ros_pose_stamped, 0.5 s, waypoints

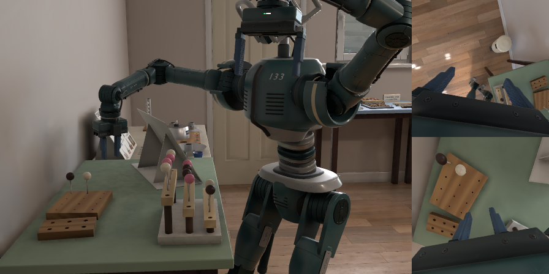R 450 -404 189, 1 -9 -100, -100 -10 0, 40. L 451 352 508, 20 8 -98, 42 -91 1, 110. Base. Camera 1102 1010 567, -59 -78 -21, -80 60 -2
right_pose: {position: {x: 0.4503, y: -0.4036, z: 0.1893}, orientation: {x: 0.740, y: -0.671, z: 0.035, w: 0.029}}
right_gripper: {position: 0.0397}
left_pose: {position: {x: 0.4513, y: 0.3517, z: 0.5080}, orientation: {x: -0.971, y: -0.216, z: -0.106, w: 0.019}}
left_gripper: {position: 0.1100}
base: {forward: 0.0000, left: 0.0000, turn_left: 0.000}

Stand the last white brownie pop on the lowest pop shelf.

right_pose: {position: {x: 0.4977, y: -0.5153, z: 0.1252}, orientation: {x: 0.734, y: -0.676, z: 0.050, w: 0.047}}
base: {forward: -0.0002, left: 0.0000, turn_left: 0.000}
